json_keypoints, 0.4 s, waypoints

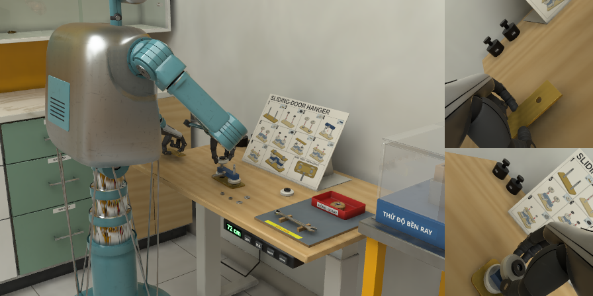R 427 -70 78, 0 0 -100, 98 17 0, 41, tips 16 23 124, 21 78 126, 4 79 125. L 406 231 18, 0 -1 -100, -100 1 0, 17, tips 17 -25 107, 17 -68 108, 6 -45 63. Base. Camera -743 -1645 749, 57 76 -31, 80 -60 0
{"right": {"points": [427.0, -69.8, 198.0, 397.1, -75.4, 78.1, 456.7, -64.9, 78.0], "thumb": [16.4, 22.6, 123.8], "index": [20.9, 77.6, 125.7], "middle": [3.8, 78.6, 124.9]}, "left": {"points": [406.4, 231.8, 137.7, 387.9, 231.1, 17.7, 424.6, 230.6, 17.6], "thumb": [16.6, -24.5, 106.6], "index": [17.4, -67.8, 108.2], "middle": [6.4, -44.8, 63.0]}, "base": [0.0, 0.0, 0.000]}

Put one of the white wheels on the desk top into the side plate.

{"right": {"points": [425.0, -70.1, 197.0, 402.2, -74.6, 77.1, 447.1, -66.7, 76.9], "thumb": [16.9, 36.1, 120.7], "index": [20.4, 66.6, 124.2], "middle": [3.9, 75.2, 124.3]}, "left": {"points": [406.5, 231.7, 138.0, 395.5, 230.9, 18.0, 417.2, 230.6, 18.0], "thumb": [16.6, -30.0, 104.1], "index": [18.5, -59.4, 105.1], "middle": [6.4, -44.3, 63.6]}}
